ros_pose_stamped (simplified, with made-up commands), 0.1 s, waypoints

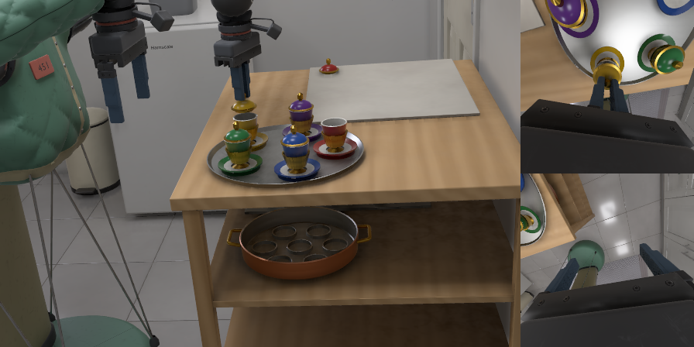R 513 -431 243, 0 0 -100, 0 -100 0, 110. L 596 -29 124, 0 0 -100, -34 -94 0, 12. Base. Camera 973 -1500 594, -21 89 -40, 98 19 -9
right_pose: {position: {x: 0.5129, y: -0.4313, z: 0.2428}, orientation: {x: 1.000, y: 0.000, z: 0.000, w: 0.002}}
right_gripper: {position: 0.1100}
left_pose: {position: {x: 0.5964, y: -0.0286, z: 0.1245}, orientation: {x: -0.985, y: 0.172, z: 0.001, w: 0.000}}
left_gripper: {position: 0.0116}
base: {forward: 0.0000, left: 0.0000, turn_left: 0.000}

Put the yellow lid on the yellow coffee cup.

right_pose: {position: {x: 0.5127, y: -0.4320, z: 0.2425}, orientation: {x: 1.000, y: 0.000, z: 0.000, w: 0.002}}
left_pose: {position: {x: 0.5962, y: -0.0286, z: 0.1143}, orientation: {x: -0.984, y: 0.179, z: 0.001, w: 0.000}}
left_gripper: {position: 0.0000}
base: {forward: 0.0000, left: 0.0001, turn_left: 0.001}
